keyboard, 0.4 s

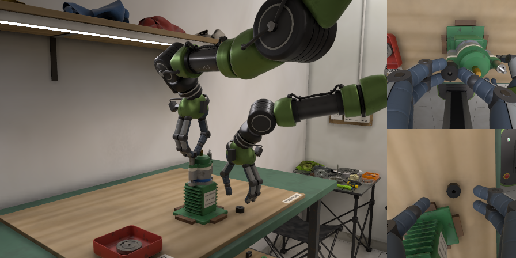R 132 302 942, 0 100 0, 67 0 -74, 60, tips 0 -39 145, 12 38 147, -12 38 147. L -2 169 890, -3 100 -1, 72 3 70, 15, tips 0 16 144, 12 -15 145, -12 -16 145. Base. Camera 366, 0 12 99, 100 0 0

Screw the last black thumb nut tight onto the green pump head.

L> f1 s2 e49 j3 x14 thumb 0 -9 -9 index 0 8 -6 middle 0 9 -6
